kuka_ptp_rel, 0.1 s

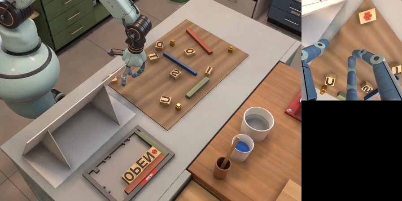R joints 73 35 98 8 54 -87, 124 -470 92, -6 13 -99, 99 15 -4, 36, tips 0 -58 146, 8 5 146, -8 5 147. Torso joints 279. Base. Camera -576 -1094 1116, 49 37 -79, 61 -79 1

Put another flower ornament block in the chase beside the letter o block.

PTP_REL {A1 -1.88, A2 -0.92, A3 1.83, A4 -2.62, A5 0.77, A6 -5.41}
